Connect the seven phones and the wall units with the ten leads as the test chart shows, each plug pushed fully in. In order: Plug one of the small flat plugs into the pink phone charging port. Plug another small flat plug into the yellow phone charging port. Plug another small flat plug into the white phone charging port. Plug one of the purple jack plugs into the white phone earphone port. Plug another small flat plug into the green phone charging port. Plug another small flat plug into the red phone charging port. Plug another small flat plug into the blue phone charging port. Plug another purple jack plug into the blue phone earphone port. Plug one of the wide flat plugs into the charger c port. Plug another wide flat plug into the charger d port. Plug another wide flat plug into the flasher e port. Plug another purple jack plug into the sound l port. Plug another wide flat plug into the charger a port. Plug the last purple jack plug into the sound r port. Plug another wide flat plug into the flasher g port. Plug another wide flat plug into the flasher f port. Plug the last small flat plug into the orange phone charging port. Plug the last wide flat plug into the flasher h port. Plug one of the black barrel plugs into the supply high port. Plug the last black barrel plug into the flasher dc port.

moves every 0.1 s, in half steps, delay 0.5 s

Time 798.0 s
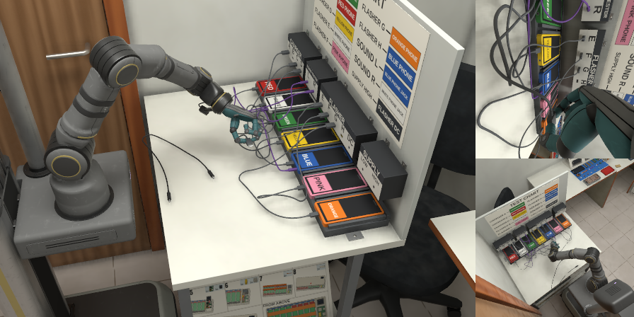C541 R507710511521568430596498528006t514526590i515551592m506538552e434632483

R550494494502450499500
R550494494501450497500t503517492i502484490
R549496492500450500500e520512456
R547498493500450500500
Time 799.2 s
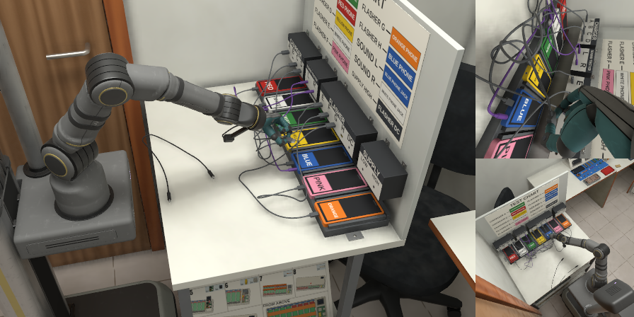C541 R534708510568568473538498592005t514527591i515550592m506538552e436633464

R555500500502458499500
R563502504502466499500
R561502506
R555502507
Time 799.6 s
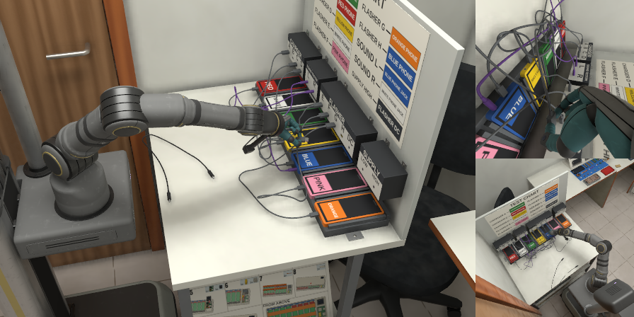C541 R542707510573568495509497600005t515527591i515550592m506538552e443644452

R535500505499498498500
Rt501513493i503487492
Rt500508496i502491495
R502498499i502492496
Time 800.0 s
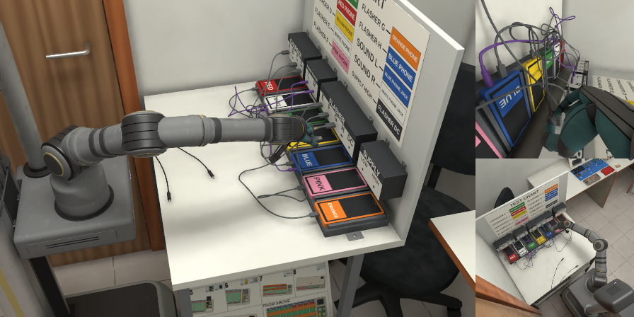C541 R552707510572568515483496599005t515527591i515550592m506538552e453657452

hold
hold
R500498500
R503498501
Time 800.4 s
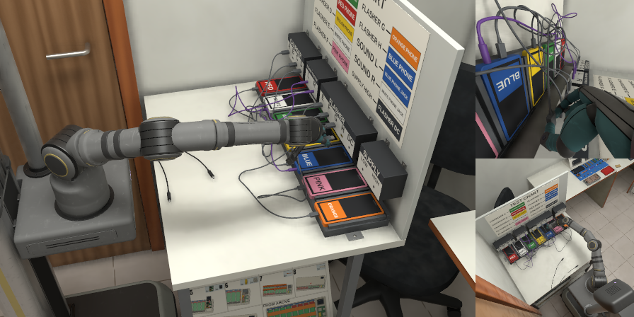C541 R559708511571568518479496598005t515527591i515550592m506538552e458664458

R510498502501500502500
R519500505
R527500506499500503500
R525500507499500503500
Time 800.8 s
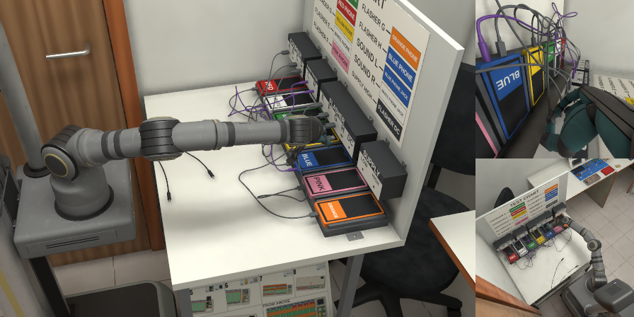C541 R559707511572568518479497598005t515527591i516551592m506538552e458664458

hold
hold
hold
R500498500
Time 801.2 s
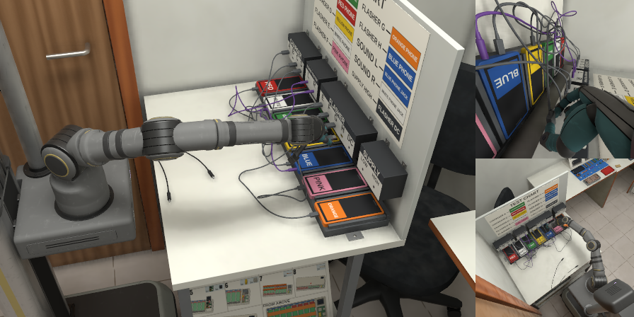C541 R561707512571568518479496598005t515527591i516551592m506538552e459665460

hold
hold
R499498498502502504500
R499496498504502505500
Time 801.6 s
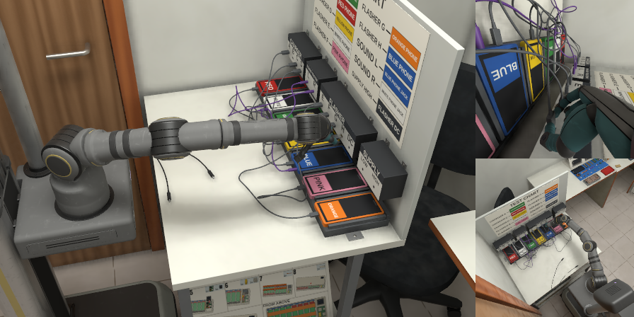C541 R564708513570569517479496598005t515527591i516551592m506538552e462669464

R502496499504502505500
R504498500
R506500499
R506500499
R504498500
R504498500498500501500i501491495
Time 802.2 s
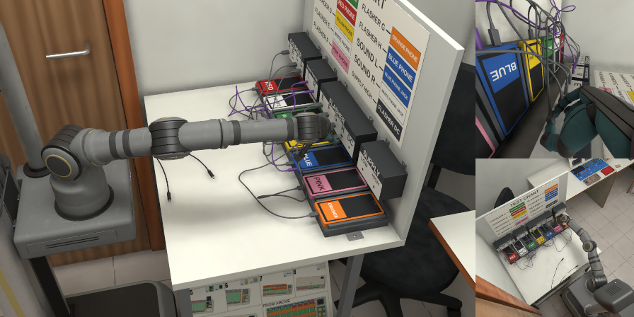C541 R564707513569570517480495598005t515527591i516551592m506538552e462669465

R504498500493500499500t500510496i501489494
R505500502485500496500t500512494i502487492
R507500501481500495500t500513493i502486491
R506500499482500495500t500515492i503485490
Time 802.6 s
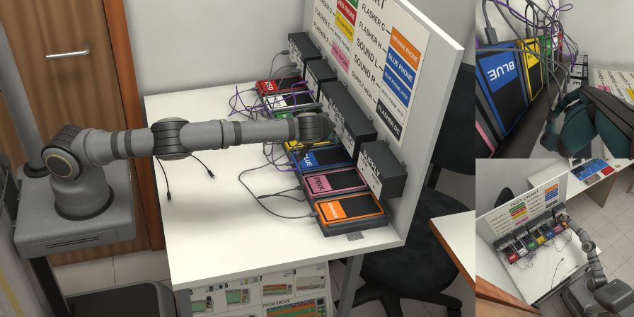C541 R564707513569570518481494598005t515527590i516551592m506538552e462671467

R506500499495500498500t500517491i503483489
R504500498511500500500
R506502498523500503500
R505502496530500504500
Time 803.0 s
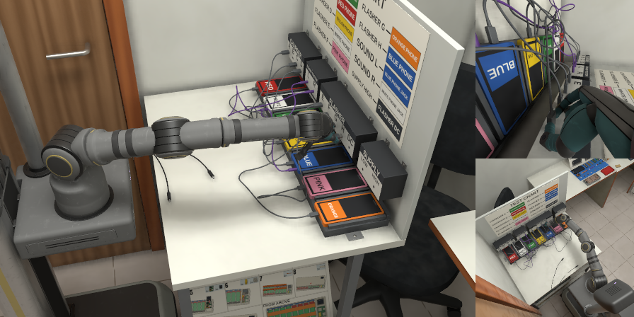C541 R565707513570570514481499598005t516527590i515551592m506538552e462670469

R506502498528500505500
R506502498524500505500
R506502499510500502500
R504502500495500498500
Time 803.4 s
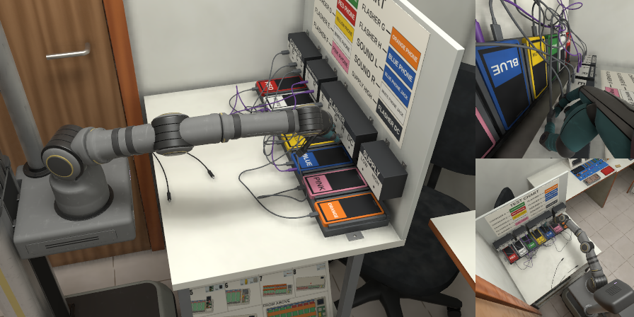C541 R565707513570570512481502598005t516527590i517551592m506538552e463670469

R505502502485500496500
R505502502483502496500
hold
R506500499
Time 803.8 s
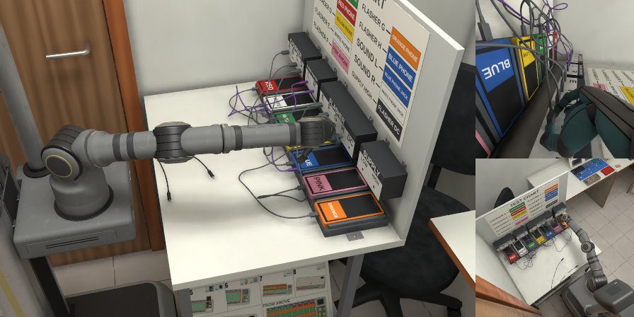C541 R565707513569569524481486597005t515527590i517551592m506538552e463674467

R506502499497500499500
hold
hold
hold
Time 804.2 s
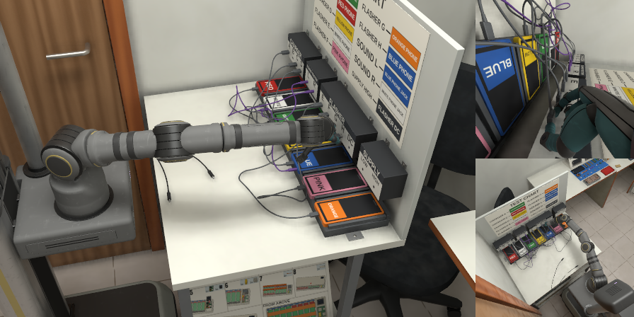C541 R565707513569569520481491598005t515527590i517551592m506538552e463673468

hold
hold
R506502498501500497500t502520489i503480485
Rt502521488i503479484
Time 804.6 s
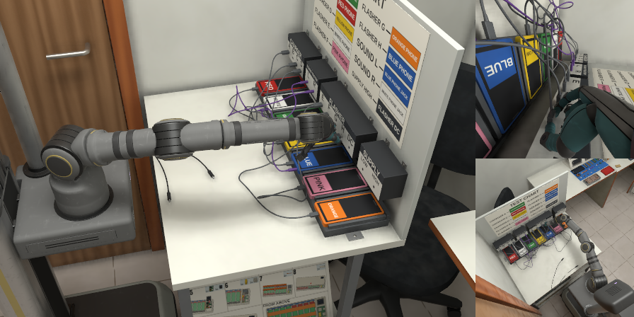C541 R566707513570569518481494598005t515527590i517551592m506538552e463672468

R507504497500500496500
R510502498502500495500
R512502497501500493500
R513502499
R514502498502502495500
R514502498502502495500
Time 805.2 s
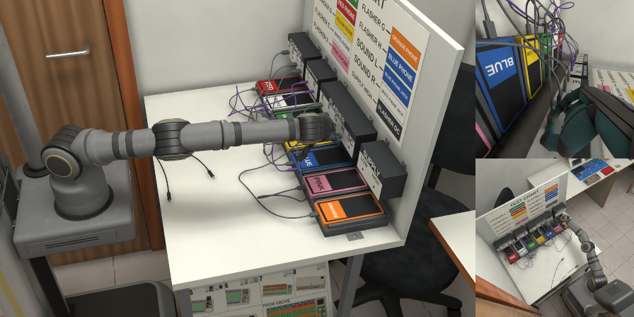C541 R565707513571568518481494598005t515527590i516551592m506538552e463672467

hold
hold
hold
R509502496
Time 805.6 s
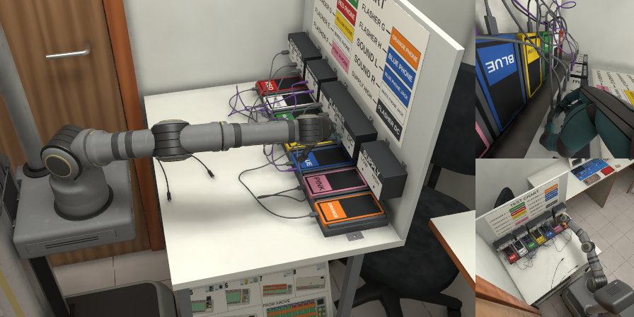C541 R566707513573566519480494598005t516527590i516551592m506538552e463672467

hold
R511502495501500497500
R511502495500500496500
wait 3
R508502492501502502500
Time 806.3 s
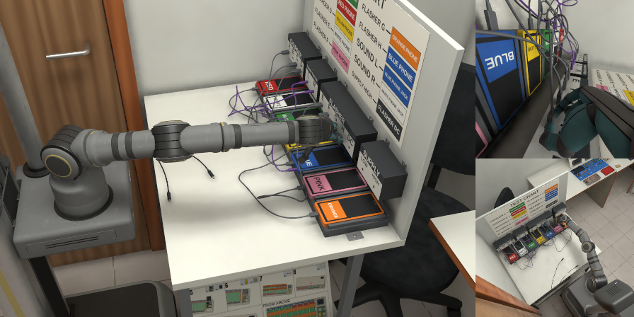C541 R567707514574564519480494598005t516527590i516551592m506538552e463673466

hold
hold
hold
hold
R505500496t500512494i502488493
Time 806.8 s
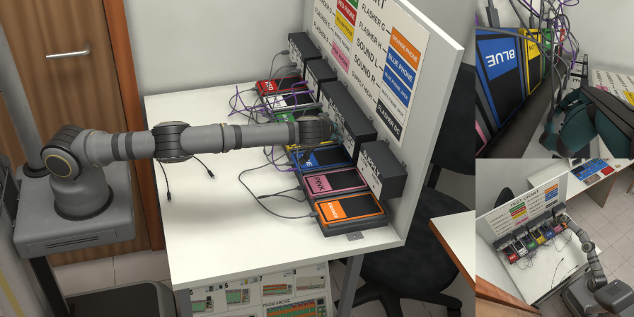C541 R567707514575563520480494598005t516527591i516551592m506538552e463673466

R502500499t500500499i500499500
R500500500t500499500i500501500
Rt500498500i499502500
R492500497t500497500i500502500
R482502495t500497501i500502500
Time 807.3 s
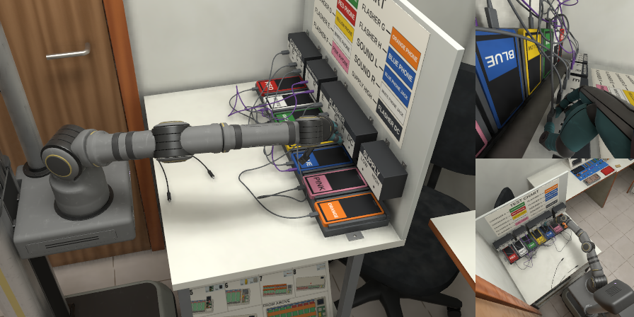C541 R567707514575564519480494598005t516527591i516551592m506538552e463673466

R473502492t499496500i499505500m500499504
R467502490i499504500m500498506
R473484492t498499500m500498506
R482468495m500500505
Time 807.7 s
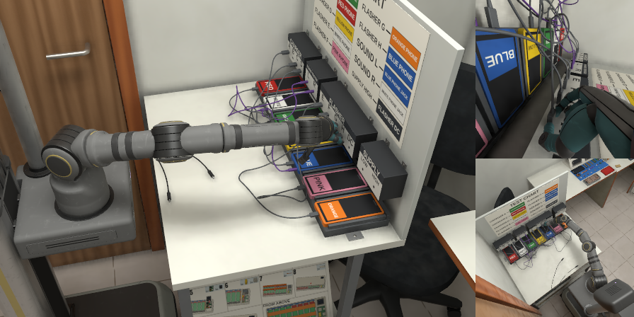C541 R567707514575563519481494598008t516525590i516553592m506538552e463672465

R493470499m500501504
R497482499
hold
Rm500500501
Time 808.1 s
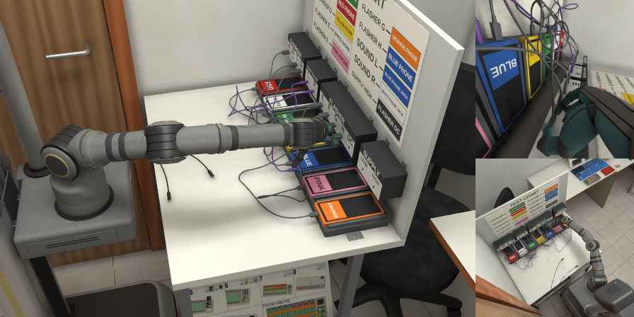C541 R562707512575563519481494598013t515521590i515557592m506536558e459666458

hold
hold
hold
R498500501
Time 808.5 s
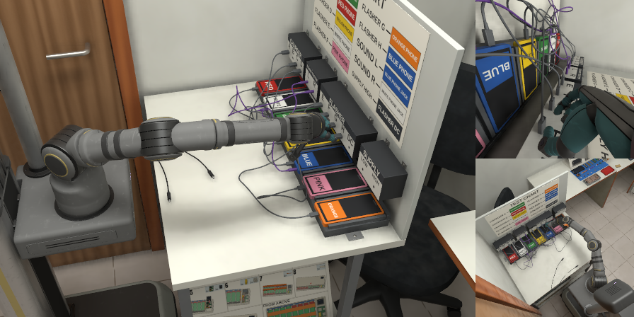C541 R561703512575563519481494598013t514522591i515558592m506537562e458664458

hold
hold
R500500500
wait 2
R488488497t500502499i500498499
R474478496501502502500t500505498i500495498m500500498
R468468503510508509500t500502499i500498499m499500500
R471466514520516517500t500504499i500496499m500500499
R478472529537528530500t500498501i500502501m500500501
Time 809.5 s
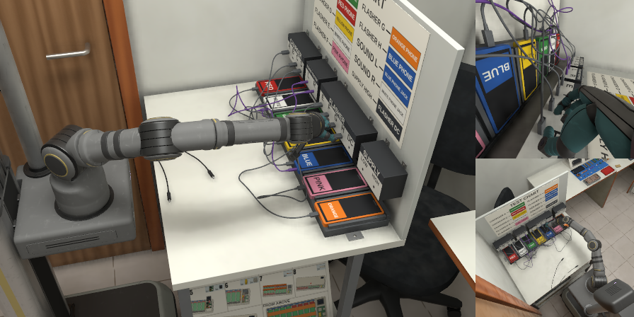C541 R561703512575564519480494598013t514522591i515558592m505537562e458664458

R481480537547538539500
R482486540555542546500
R484490539555544548500
R485492537556544550500
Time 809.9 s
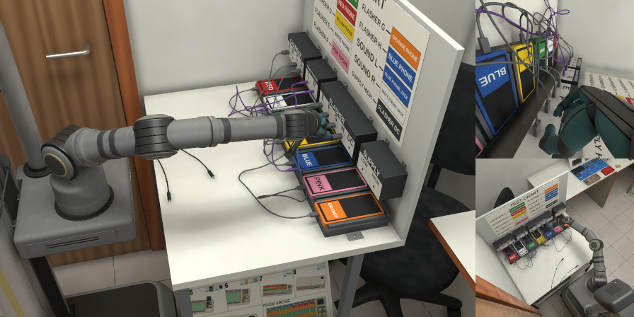C541 R558700512574564519482492598008t514525589i515554591m505537561e456660455

R485494535556544550500
R485496530554544551500
R483498527553544551500
R483500522551544552500
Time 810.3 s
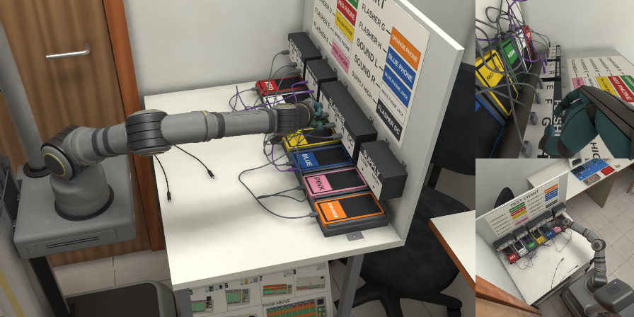C541 R554696518564573522506466594011t514523590i515556591m505537562e453656453

R483500520551546552500
R484500518551546552500
R482502514549546553500
R481504512547548554500e491484504
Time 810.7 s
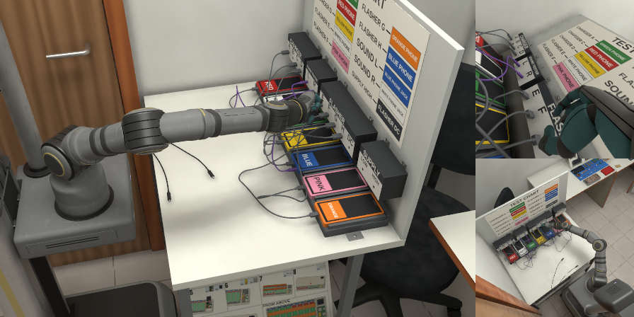C541 R551695524548581534543445572011t514523590i515556591m505537562e452654453

R478504509547548554500
R476506506545550555500
R475508502543552554500
R471508499541554554500
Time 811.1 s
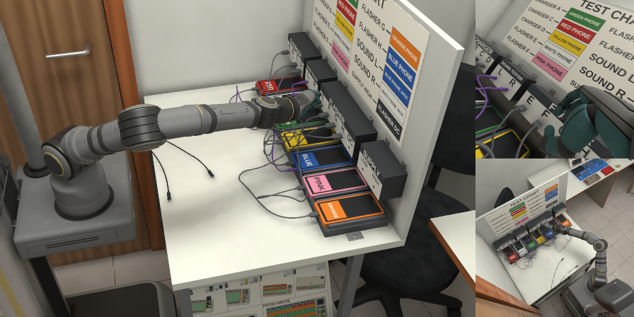C541 R547696529532580550579448533011t514523590i515556591m505537562e450652453

R470506496540556552500
R465508493537558551500
R461508491535558552500e488486503
R456510488531560552500e488484503
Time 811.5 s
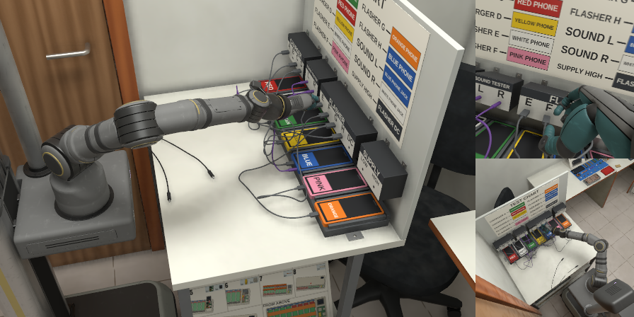C541 R543696531524573565596474494011t514523590i515556591m505537562e448649453

R452510486528562551500e487484506
R446510482526566550500
R441510480521568550500
R435510476519570549500
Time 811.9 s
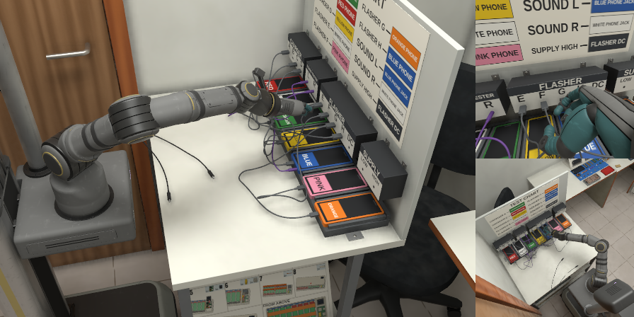C541 R538697531525564572593505463011t514523590i515556591m505537562e446647453

R430510474514570548500
R424510470511572545500
R417512468506574545500
R410512467499574544500
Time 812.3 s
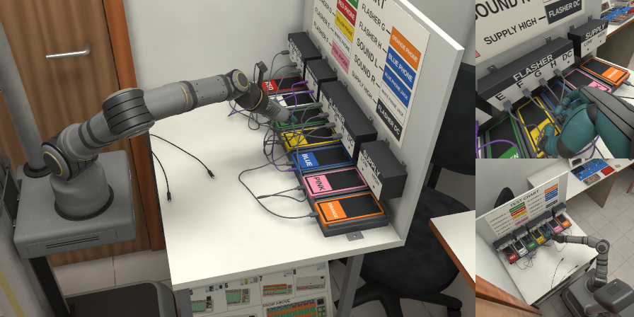C541 R529699528536559572562544434011t514523590i515556591m505537562e443643455

R404514465495574544500
R399514463489576540500
R394516461484576539500
R389518459479576537500
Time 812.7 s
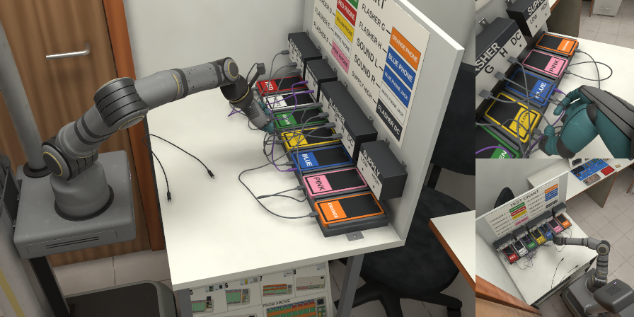C541 R517701523547564560515562423011t514523590i515556591m505537562e439638457

R385522456474574535500
R383526457467572534500
R382530457462572534500e509502522
R380536458455570532500e520510522
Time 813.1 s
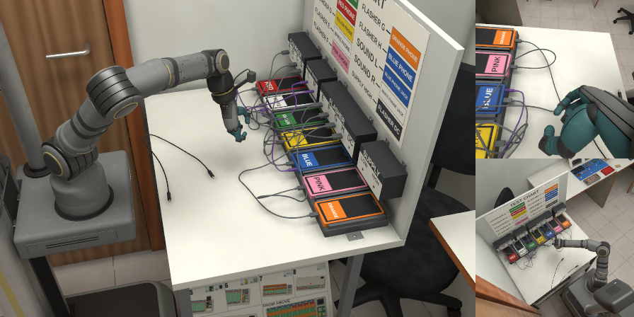C541 R500704516552578535464557426011t514523590i515556591m505537562e436634462

R378546459452566529500e529516522
R381566462448560527500e544530527
R390584467449550524500e559544527
R423596477464534518500
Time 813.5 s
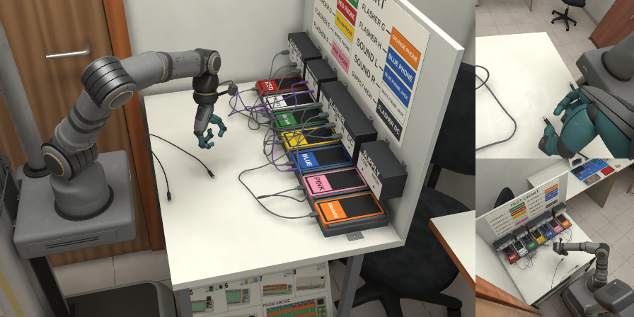C541 R482708509544590505429539441011t514523590i515556591m505537562e435632465

R458594488
R484566494
hold
R500510500
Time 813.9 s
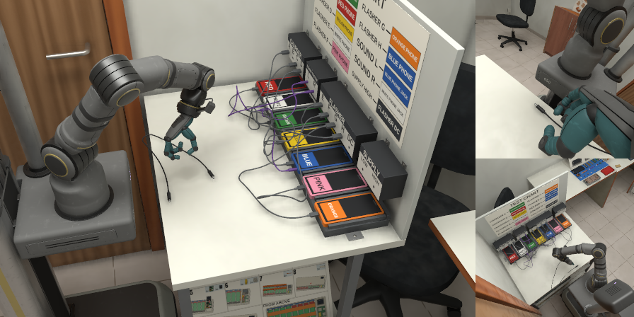C541 R460716501522591466406511469011t514523590i515556591m505537562e439635469

hold
hold
hold
hold
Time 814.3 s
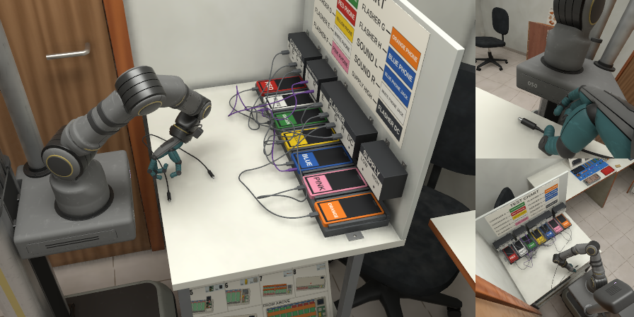C541 R449731498509586449402500482011t514523590i515556591m505537562e449643472

R502498499
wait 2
R505502482
R507506466500498500500
R509514455
R509520455
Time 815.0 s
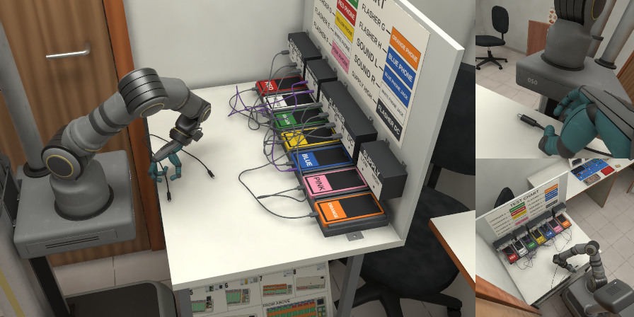C541 R449732498509586450402500482011t514523590i515556591m505537562e449644472

R507524465
R506524478
R502522490
R502518495
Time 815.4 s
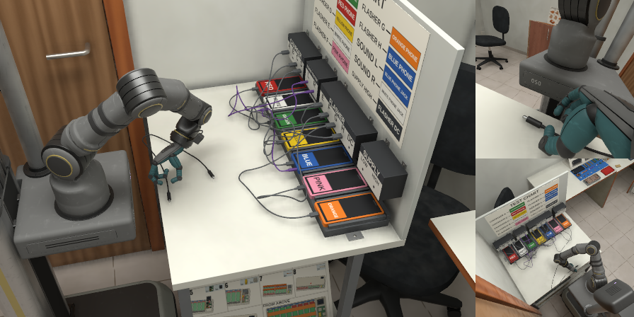C541 R450733494509586450402500482011t514523590i515556591m505537562e449643471

R501512497
hold
hold
Rt500503500i500497500
